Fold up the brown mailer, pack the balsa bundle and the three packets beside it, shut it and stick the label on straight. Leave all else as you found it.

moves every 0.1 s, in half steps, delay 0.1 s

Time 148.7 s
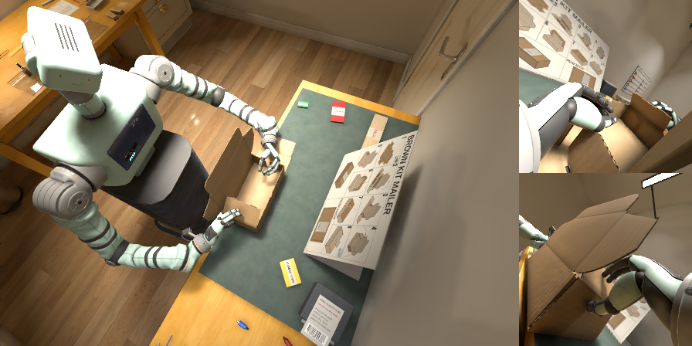C565 R466701303564557551544418536049t512508604i518571605m503570606e361718274 L489705347444510418419514557006t515468604i518450605m504449605e438708441

R503502512478458528500i500498500 L503508500494500501500
R503504510481452531500 L503508500494500501500i500499501
R501504508485450532500 Lt498503501
R499504507488450531500i500499500m501500499
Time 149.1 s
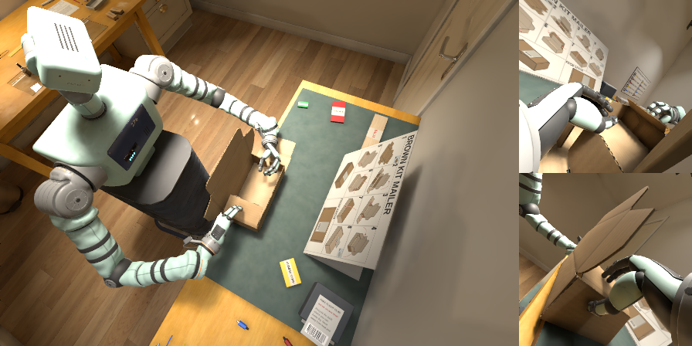C565 R466703305529576559543435563049t512508604i518569605m503571606e376705256 L490705347444510417419517556009t515470604i518448605m504449605e438709440

R499504507489454534500t500501500
R501504508486460537500t500506500i500497500m500497500
R502506507479468540500t501512499i499493499m500495500
R504510508468480544500t501512499i499493499m500495500
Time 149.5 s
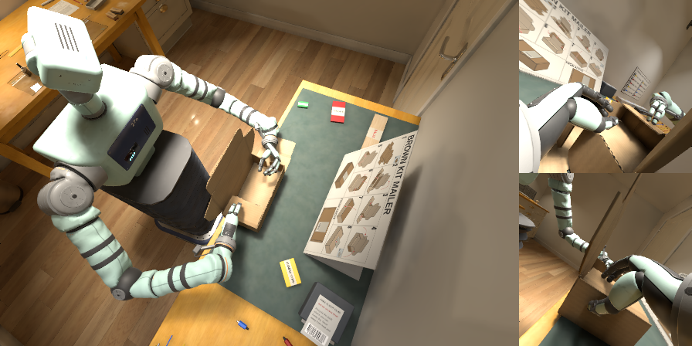C565 R464705306494583555536451579045t512511605i518568605m503571605e389694251 L490705347445510417419517556010t515471604i518448605m504449605e438709440

R504516505470486545500t500503500i500498500m500498500
R503524500483488545500t500504500i500497500m500495500
R501530493496490535500m500495500
R495534481505494519500
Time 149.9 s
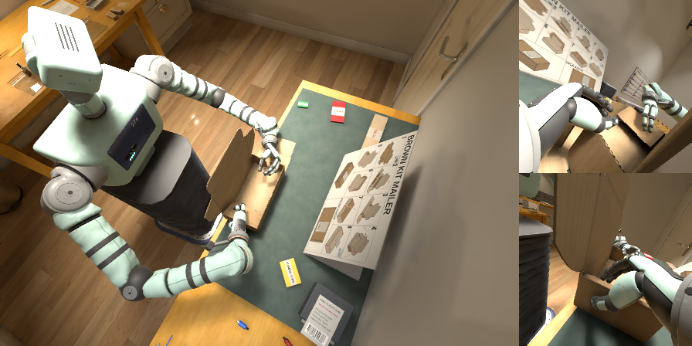C565 R464710305457582539538478590033t513519604i518562605m504567605e405682252 L490705347445510417419517556010t515471604i518448605m504449605e438709440

R492528481508498509500t500503500i500497500m500495500
R496514489t500504499i500495499m500495499
Rt500505499i500493499m500495499
R498502499t500505499i500492499
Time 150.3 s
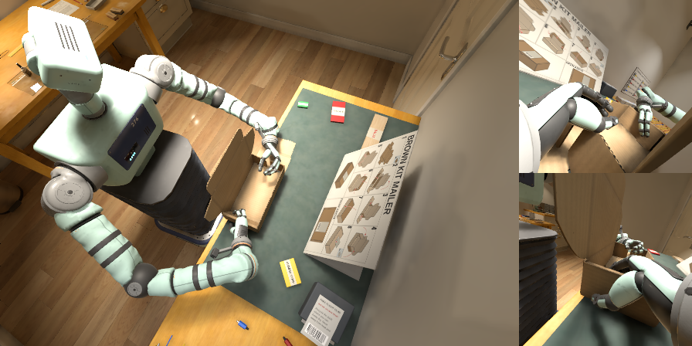C565 R463714303453578541538476589028t513523604i518563605m504564605e405683253 L490705347445510417419517556010t515471604i518448605m504449605e438709440

R500498500500500500500t500505499i500491499 L500498500500500500500
Rt500504499m500495499
Rt501506498i499490498m500494499
Rt501506498i499490498m500494499
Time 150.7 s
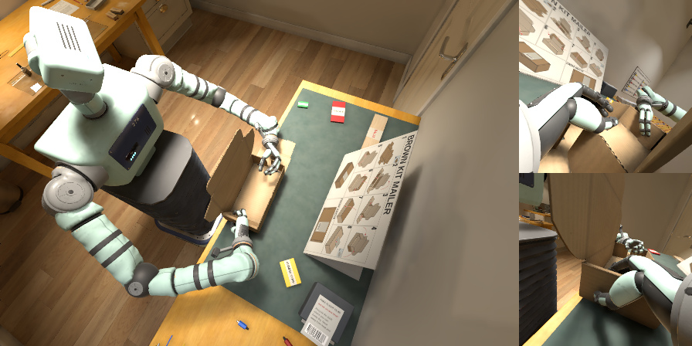C565 R464714304453578541538476589020t513528603i518559605m504561604e406683253 L491705347445511417419517556011t514472604i518448605m504449605e438708441

Rt501507498i499489498m500494499
R495500496t501508498m500494499 L497500498
R496502495 L495506496496500505500
R495506494500500497500 L494508498495502506500
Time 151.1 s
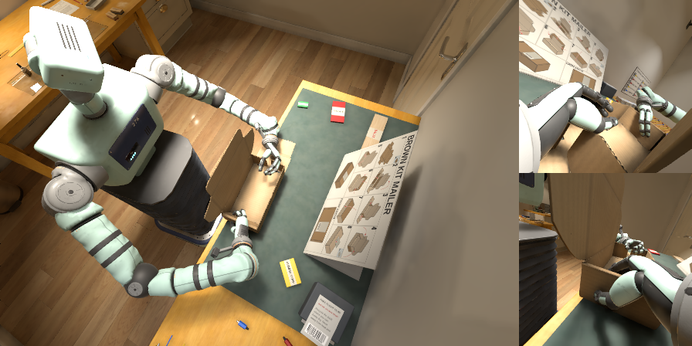C565 R463713303453578541538476589017t513529602i518558605m504559605e405683253 L490705347445509417419517556010t514471604i518448605m504449605e438709440

Ri500489497 L494508498498502506500
Rt500506498
Rm500494498
hold
